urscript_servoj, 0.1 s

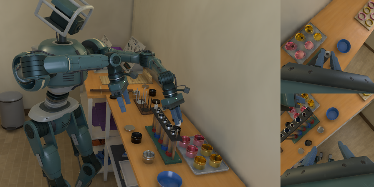R joints 117 30 -102 105 -83 74 -126, 477 -63 316, 33 12 -94, 36 -93 0, 70. L joints 94 22 -92 69 74 -67 38, 669 105 237, 50 -9 -86, -20 -98 -2, 19. Torso joints 440. Base. Camera 1016 -890 830, -45 79 -41, 84 53 9
servoj([2.0506, 0.5262, -1.7719, 1.8342, -1.4465, 1.2974, -2.2073]) # right
rq_move(93) # right
servoj([1.6319, 0.3847, -1.6060, 1.1966, 1.2952, -1.1615, 0.6707]) # left
rq_move(212) # left
set_torso([0.440])
set_base([0.000, 0.000, 0.0000])

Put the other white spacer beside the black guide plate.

servoj([1.6231, 0.3848, -1.6074, 1.1964, 1.2897, -1.1543, 0.6721]) # left
rq_move(255) # left
